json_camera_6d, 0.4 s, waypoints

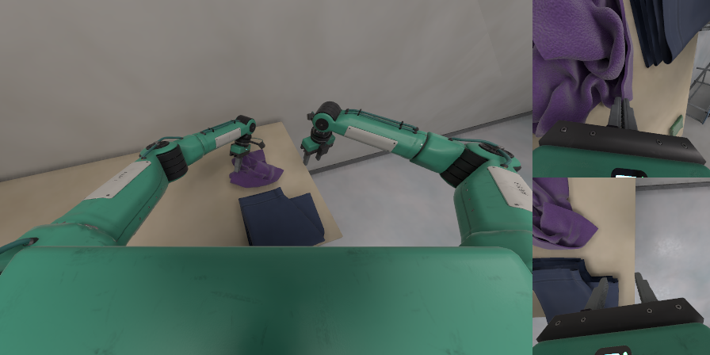R 186 -73 721, 0 55 84, 91 -35 23, 49. L -137 -39 842, -23 89 40, -34 31 -89, 3. Base. Head 0 57. Camera 1548, 0 -54 -84
{"right": {"position": [0.186, -0.073, 0.721], "rotation": [-0.421, -0.761, 0.494, 0.907, -0.352, 0.231], "gripper": 0.049}, "left": {"position": [-0.137, -0.039, 0.842], "rotation": [0.914, 0.337, -0.227, -0.336, 0.312, -0.889], "gripper": 0.003}, "base": [0.000, 0.000, 0.000], "head": [0.001, 1.000]}

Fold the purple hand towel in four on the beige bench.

{"right": {"position": [0.186, -0.073, 0.721], "rotation": [-0.421, -0.761, 0.494, 0.907, -0.352, 0.231], "gripper": 0.049}, "left": {"position": [-0.140, -0.037, 0.837], "rotation": [0.914, 0.338, -0.225, -0.334, 0.311, -0.890], "gripper": 0.000}, "base": [0.000, 0.000, 0.000], "head": [0.003, 0.999]}
